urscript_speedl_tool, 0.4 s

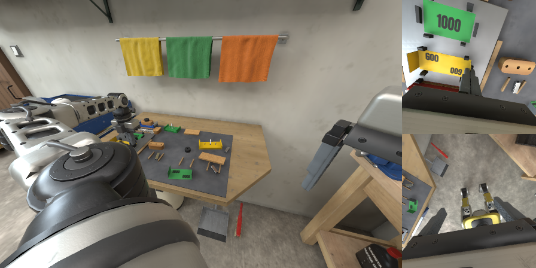R 181 148 68, 0 100 0, 56 0 -83, 110. L -338 387 536, 2 100 -1, 97 -2 -26, 0. Base. Head 56 32. Camera 429, 0 54 84, 100 0 0

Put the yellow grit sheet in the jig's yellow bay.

speedl(in_tool([0.000, 0.000, 0.000, 0.00, 0.00, 0.00]), a=5) # right
rq_move(0) # right
speedl(in_tool([-0.001, 0.002, 0.006, 0.03, 0.01, 0.00]), a=5) # left
rq_move(254) # left
set_base([0.000, 0.000, 0.000])
set_head([0.00, 0.00])
